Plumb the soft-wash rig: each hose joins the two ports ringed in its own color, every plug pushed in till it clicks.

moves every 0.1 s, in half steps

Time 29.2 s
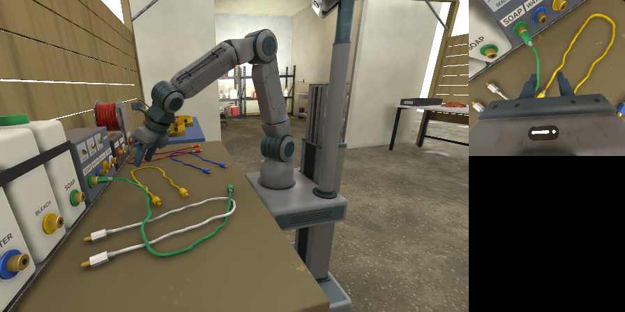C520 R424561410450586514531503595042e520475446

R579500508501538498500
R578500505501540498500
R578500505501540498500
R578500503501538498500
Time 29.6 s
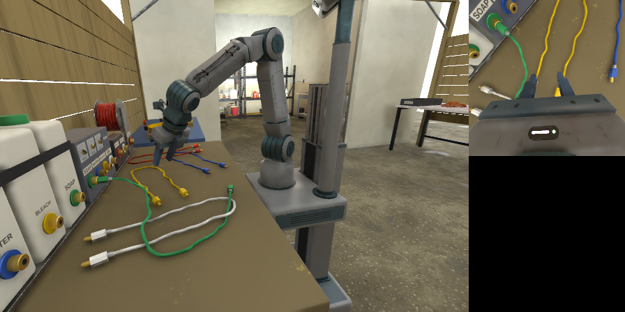C520 R440561411457586527556502583042e526473447

R580500504501538498500
R579502506501540498500
R579502506501540498500
R580504504501538498500
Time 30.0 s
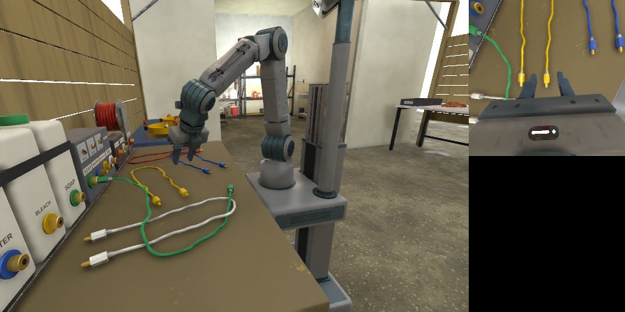C520 R456561412466586538576501565042e530472449

R580506504501538498500
R580508504501538498500
R580510504501538498500
R580512504501538498500
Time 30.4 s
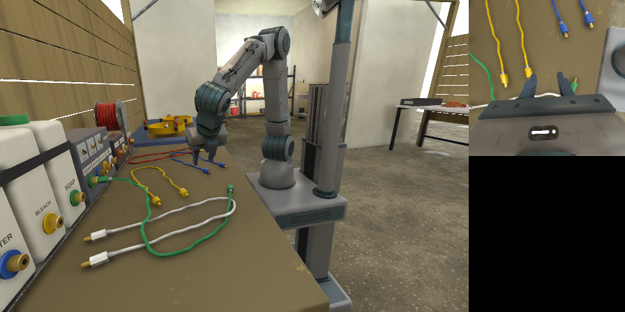C520 R472563413478586546590501543042e532472450

R577520502501540498500
R573530501501540498500
R566538502501538498500
R556542501501534498500
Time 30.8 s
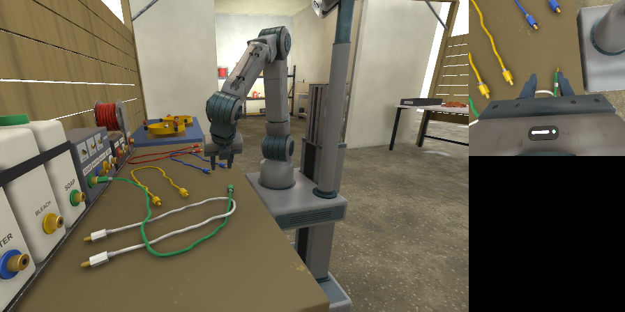C520 R487569413491586550598500517042e533472448

R540540501501528498500
R528534500499522497500
R517522500498514499500
hold
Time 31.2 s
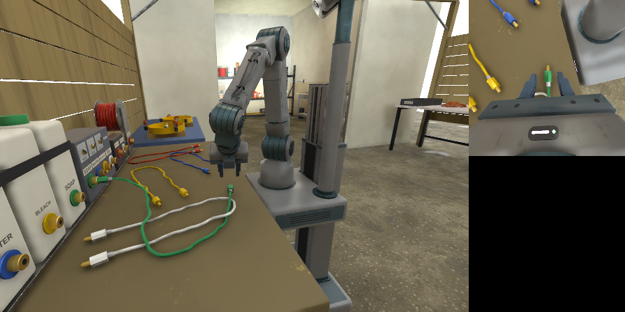C520 R492575413498586551600500504042e531473445

hold
R500500500
hold
R500502500
R500514504498502499500
R502530507496504499500
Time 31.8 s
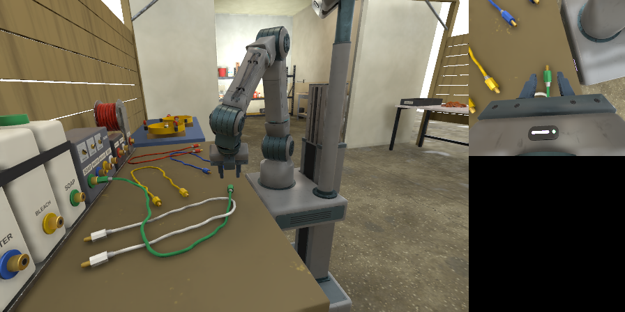C520 R492577413499587550600499503042e531473444

R502546507494506500500
R500552504494504500500
R501548503496502500500
R500540500
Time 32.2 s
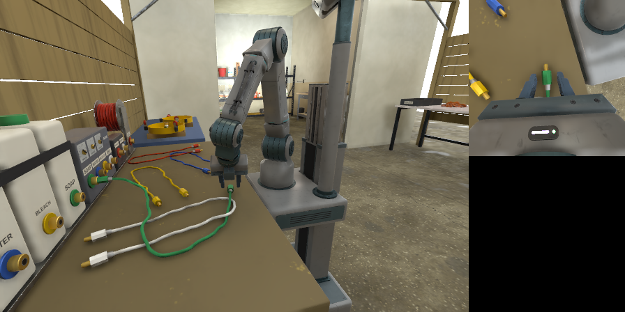C520 R492586414500588547600499500042e529474441

R500530500498502499500
R500522500
R500512500
hold
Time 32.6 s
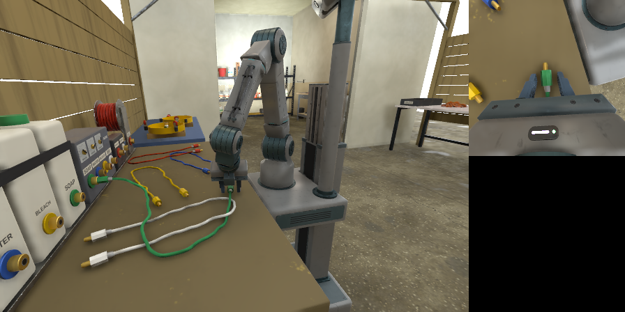C520 R492590414501588547600499499042e527475438

hold
R501502498500498500460
R500502500500498500460
R501502498498500499460
R503502499498500499500
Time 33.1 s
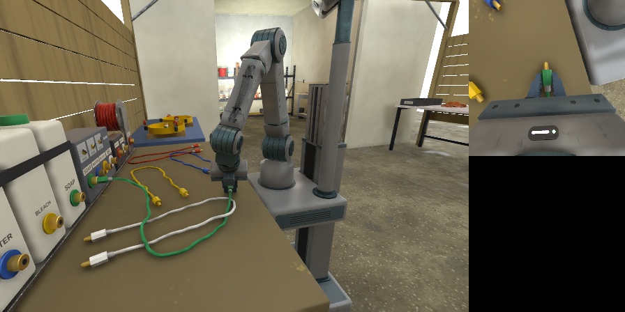C520 R492590414500588547600500500021e527475438

hold
R500502500
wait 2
R496480499500498500500
R490458498500494500500
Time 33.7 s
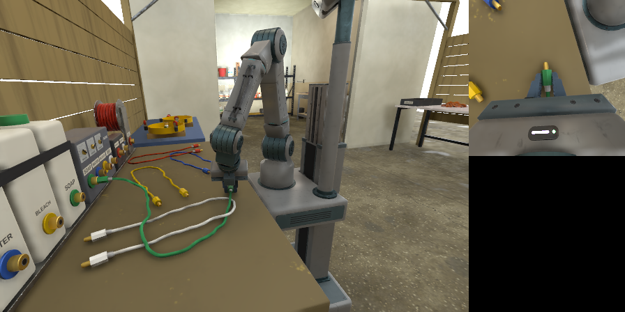C520 R492589414500588547600499500021e527475439

R483442495500482500500
R475442492501472503500
R464446488501464503500
R453452483501462503500
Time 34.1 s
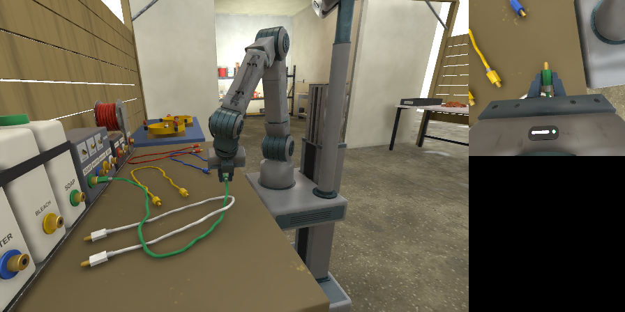C520 R487578412492588546598500517021e531473445

R442464479501460503500
R436474477501460503500
R434482476501462503500
R432488475499462504500
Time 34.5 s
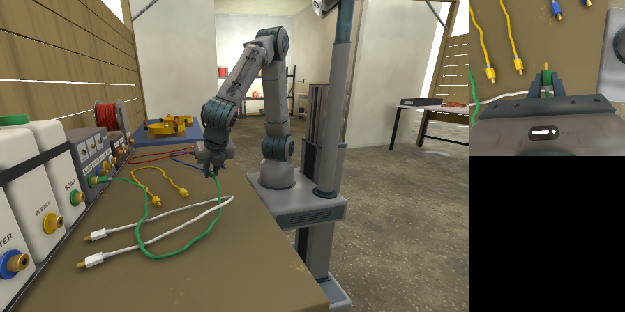C520 R475572408478588543590501543021e530473445

R432492475499460504500
R430494475499460504500
R431494473501462503500
R432496471499462502500
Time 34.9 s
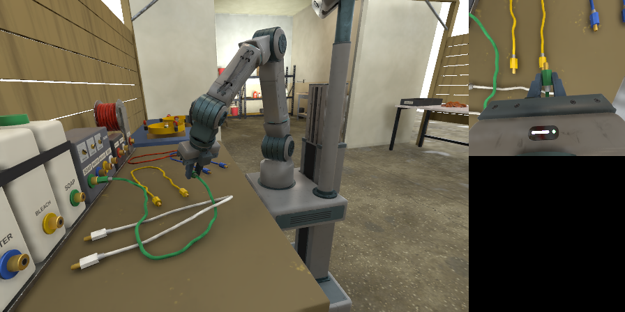C520 R461571403466587535575503566021e527474443

R434498472499460504500
R433498473499460504500
R433500473499460504500
R434500472499462504500
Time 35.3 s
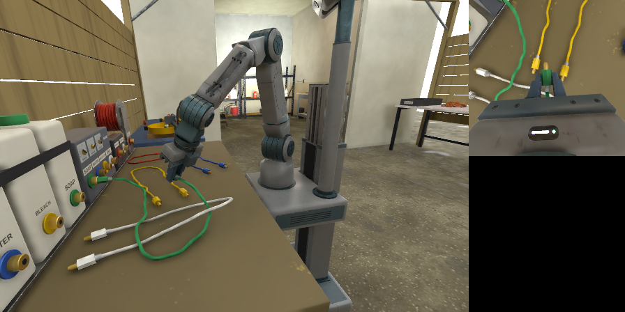C520 R447570397456587524554504584021e524475441

R434500472497462503500
R436500470497460501500
R434500472497460501500
R436502472499460504500
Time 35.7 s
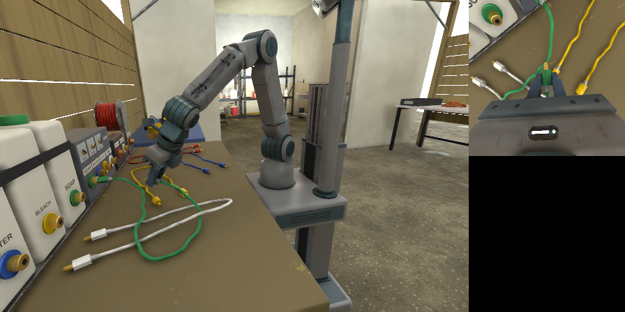C520 R434571392451586510529505596021e519476440

R436500472497462503500
R436504472497462501500
R436504472497462501500
R438508473497460501500
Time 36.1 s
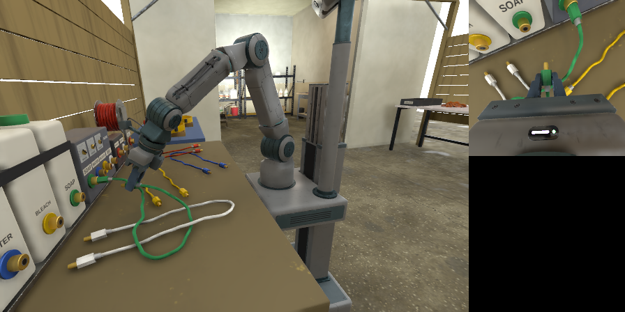C520 R421572386449586495502507600021e511479439

R443510475497464501500
R449512482497470501500
R458516486499478502500
R466514489499486502500
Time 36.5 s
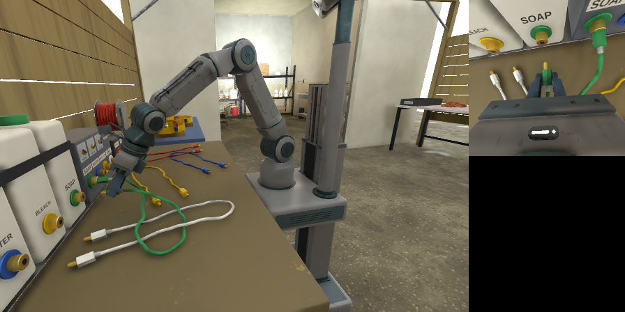C520 R410574382451585483481508598021e502483440

R480510492
hold
hold
hold
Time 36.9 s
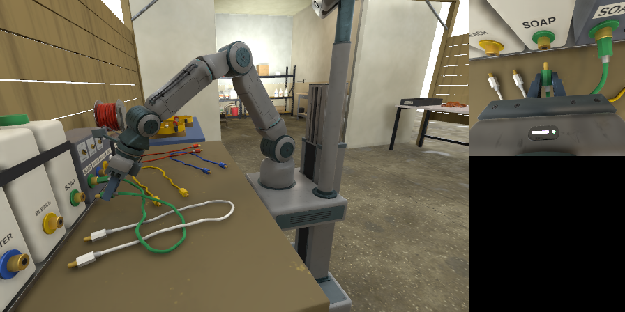C520 R408575381451585482478508597021e499484439

hold
R490496498501500498500
R480492496500500496500
R472494495
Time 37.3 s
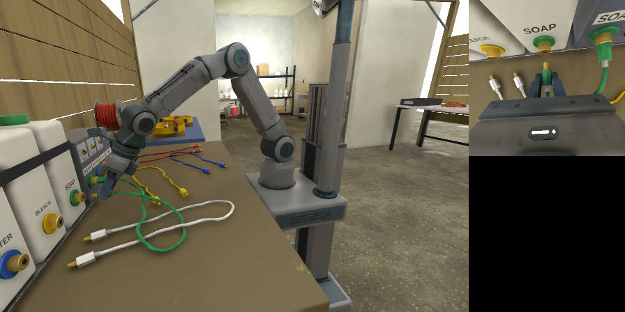C520 R405575381452586482479509597021e498485439

R472498495
R474500494
R476502495
R476502495
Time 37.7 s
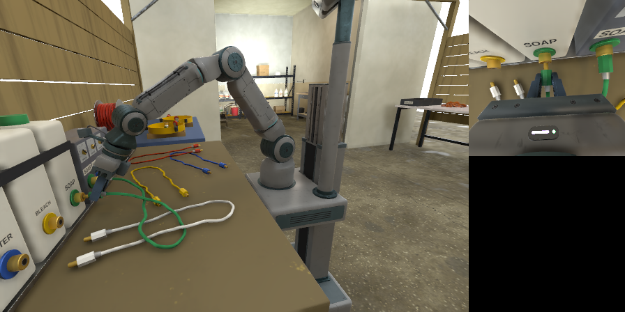C520 R400575379453586482479509597021e493488439

R478500496
R479500498
R481500499501500503500
R483500500
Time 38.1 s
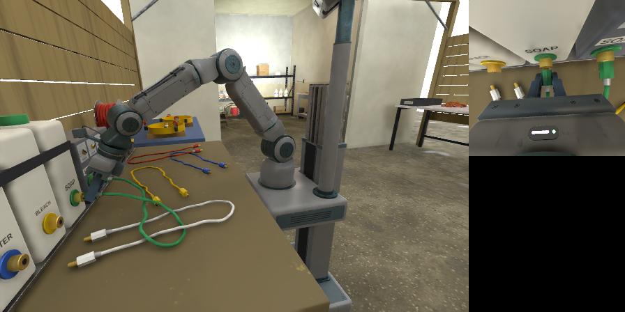C520 R398575379453586482478508597021e491489438

R478500500499500504500
R478500502
R480500503498502506500
hold
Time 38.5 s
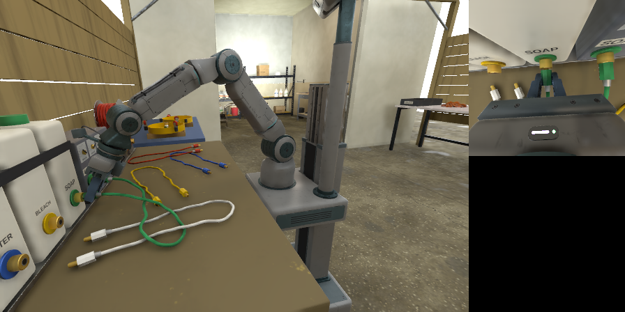C520 R397575379453586482478509597021e490490438

hold
R478500502499502502500
R475500503
R473500502500502506500
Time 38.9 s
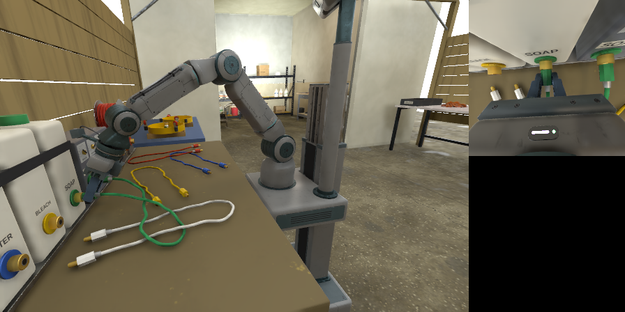C520 R397575379453586482478509597021e490490438

R475502503498502510500
hold
R477500504499502504500
hold
hold
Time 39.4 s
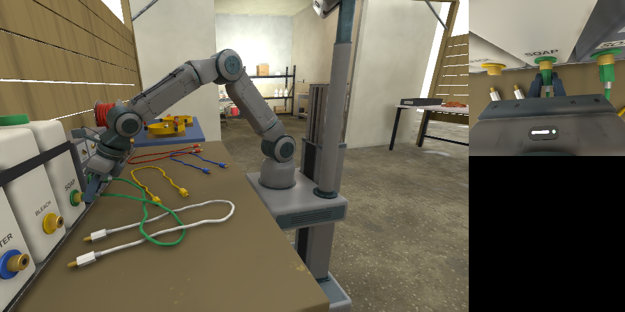C520 R397575379451585481478509597021e490490438

R475500503500502500500
hold
R471500503499500504500
R471500503498500510500
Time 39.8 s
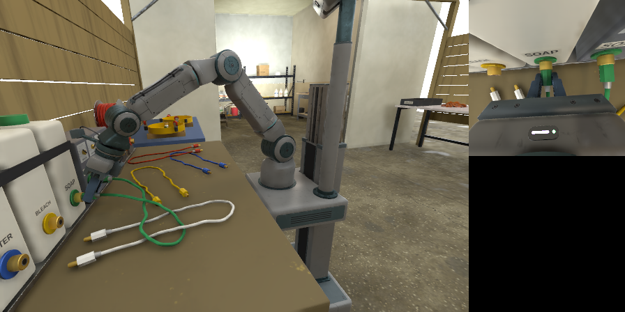C520 R396575379453586481478509597021e490490438

hold
R471500503500502506500
hold
hold
R488498504499502502500
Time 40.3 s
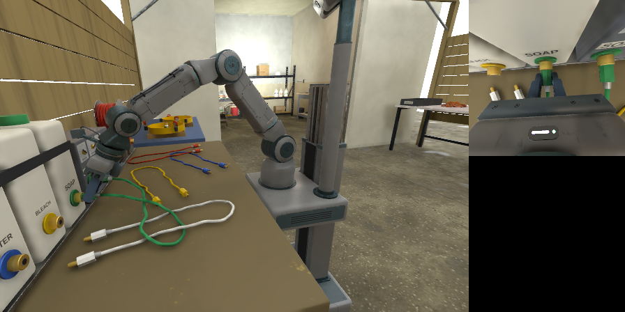C520 R396575379452586482478509597021e490490438

R501498503500502500500
R506498502
hold
hold
R503498503
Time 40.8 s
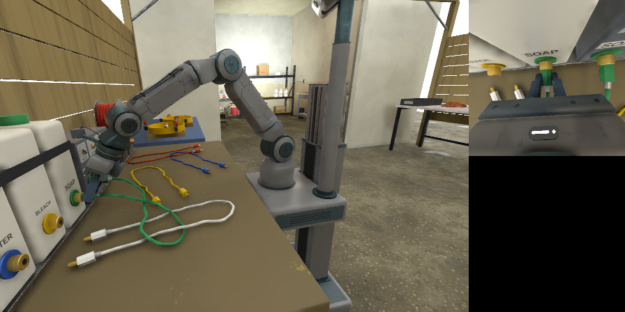C520 R396575379452586481478509597021e491490438

hold
R503498503501500498521
hold
hold
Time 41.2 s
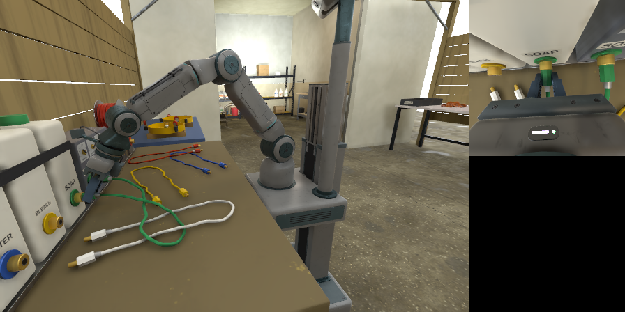C520 R396575379453586481478509597021e490490438

hold
hold
hold
R505490504
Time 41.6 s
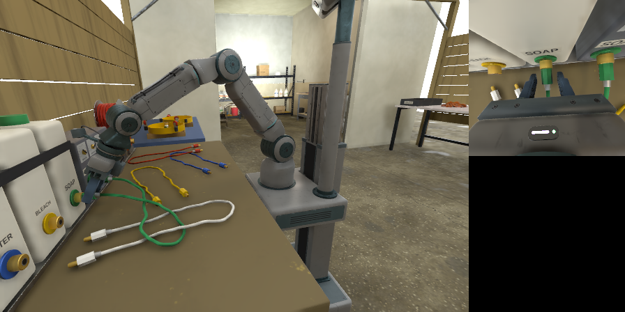C520 R397575379453586482478509597042e491489438

R515472506
R532450506501496503500
R549438502502488505500
R554458478503478508500
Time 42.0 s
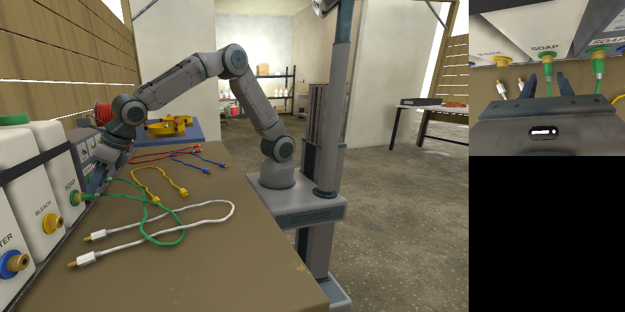C520 R403566379452585481475508596042e497485441

R546500443505472509500
R533538416506468511500
R521552414504470510500
R517544431503474510500
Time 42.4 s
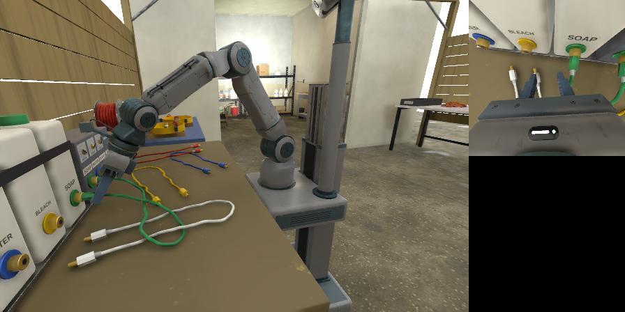C520 R410570366451583473455502589042e498485437

R512536449502480507500
R509524467500488504500
R503510486
R501502496500498500500
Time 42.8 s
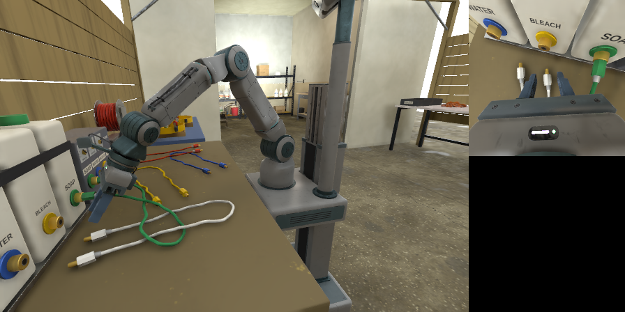C520 R412576358451581469447499585042e496488433

hold
hold
R499514502
R499530502
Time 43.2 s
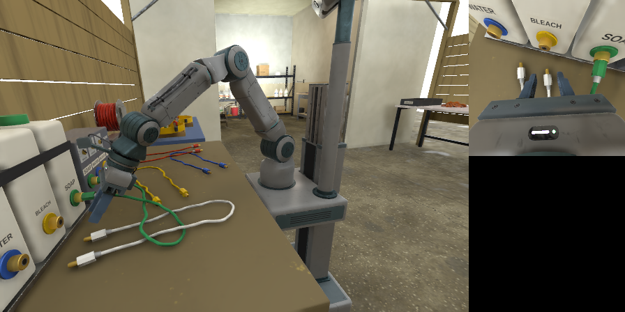C520 R412576358451581469446499584042e496488433

R499546502500498500500
R501550503
R499546502
R500540500
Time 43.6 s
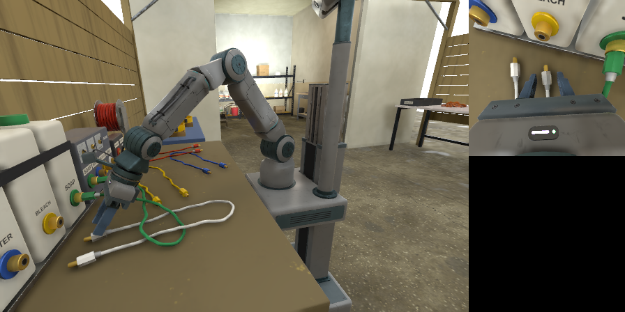C520 R412586359451581469446499584042e494491430

R500530500
R502522501
R500512500
hold
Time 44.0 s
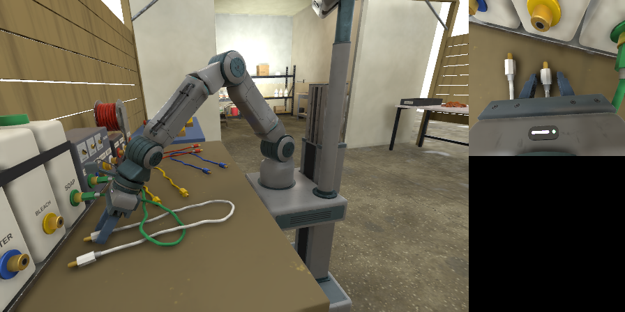C520 R412590358451581469445499584041e493492427

hold
R500500500500500500460
R500500500500500500460
R500500500500500500469
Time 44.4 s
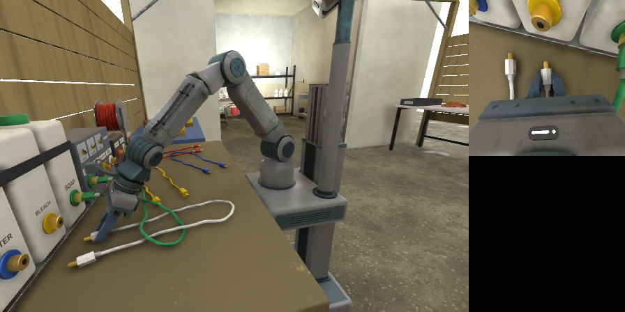C520 R412591358451581469445499584021e493492428

hold
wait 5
R499478504
R500452506
R498422510500504500500
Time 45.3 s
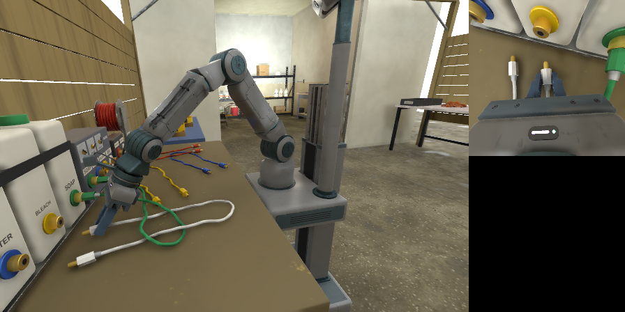C520 R412585359451581469446499584021e494490430

R499406513500506500500
R499392514500508500500
R497388523502508501500
R497390535502508501500
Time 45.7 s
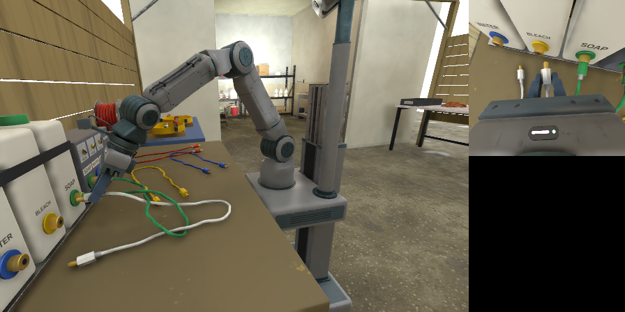C520 R411563363449581472450499587021e500485436

R496396548502508501500
R492408568500508500500
R490424584502508501500
R488446601503508499500
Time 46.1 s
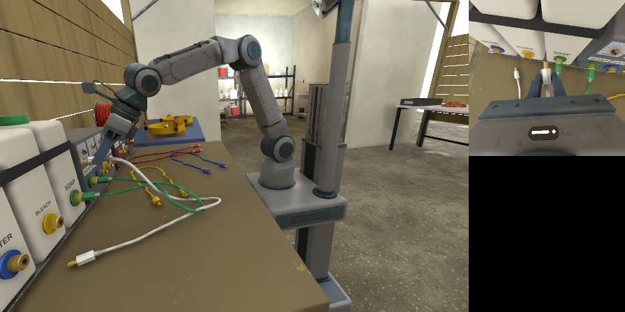C520 R410546377447581475455498589021e507479445

R487460609503508499500
R487474615503508499500
R487482615502508501500
R488490616502508501500
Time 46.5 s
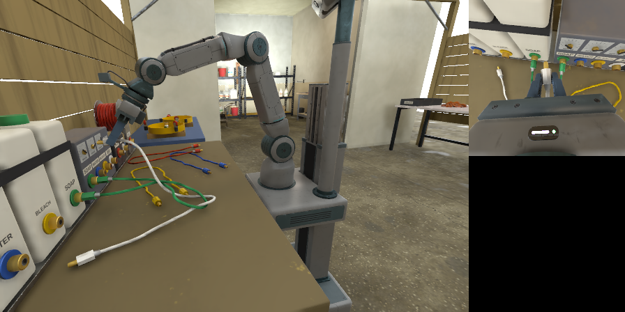C520 R407541400446581479460497592021e514475454

R488494618503508499500
R486498617503508499500
R484502616503508499500
R484508616503508499500
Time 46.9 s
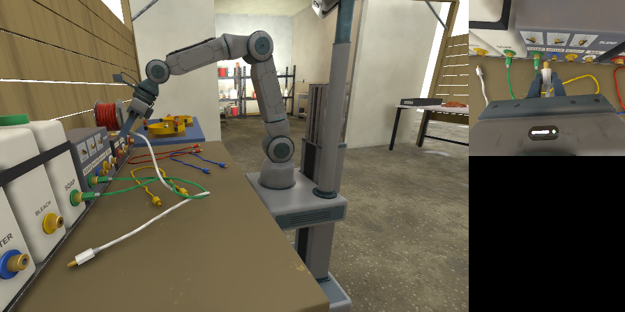C520 R405541424445582483466496594021e519473459

R484510616503508499500
R482518616502508501500
R480526610502508501500
R475544602502508501500
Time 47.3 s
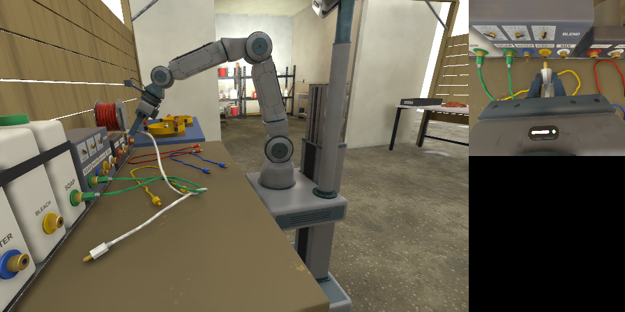C520 R401545446444582487471495596021e520473463

R472564588503506499500
R467586562503506499500
R467596534502508501500
R471596512502508501500
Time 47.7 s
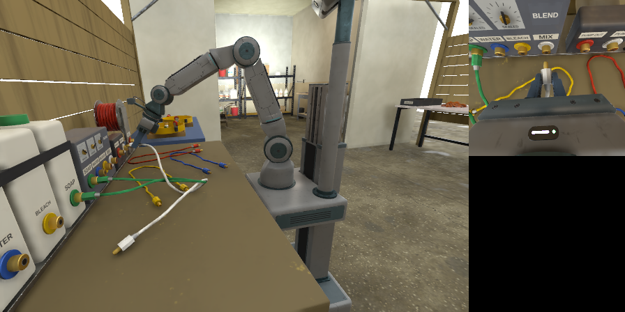C520 R395562457443582491477495597021e510476466

R476586501502506501500
R481566499
R486546497
R494522498500500500500
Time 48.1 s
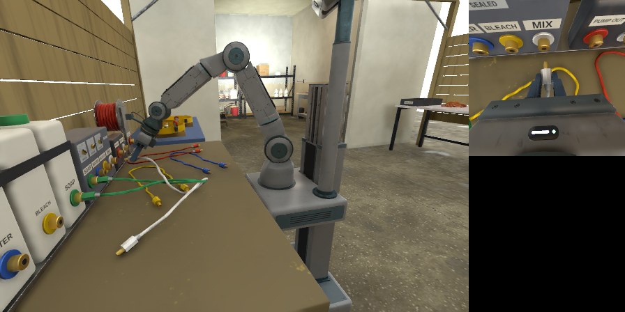C520 R391575457443582493479494598021e501480466

hold
R500500500
hold
hold
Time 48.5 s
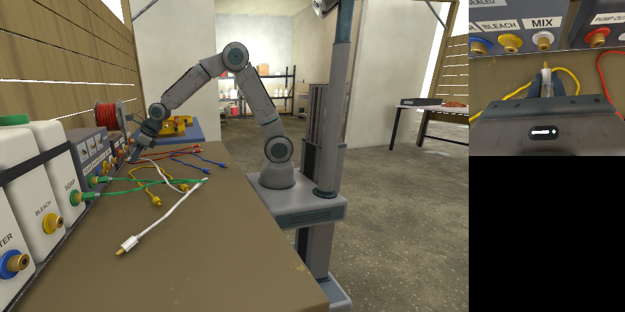C520 R391575457443582493479494598021e500480466

R488496497
R477494493499500502500
R469496492
R470498494
